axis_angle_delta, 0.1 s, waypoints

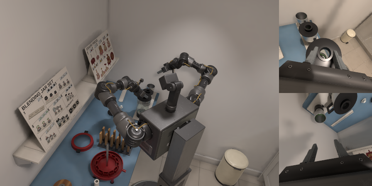R 561 -478 347, 68 5 -73, -7 100 0, 56. L 470 -210 249, -4 -70 -71, -100 5 1, 49. Base. Camera -522 870 1364, 56 -57 -60, -65 -75 10

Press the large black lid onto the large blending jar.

right position: 0.0 0.0 0.0; rotation: 0.92 0.38 0.10 0.4
left position: 0.2 0.1 -0.8; rotation: -0.04 -0.78 0.63 0.2; gripper: 3.9
base: 0.0 0.0 0.0
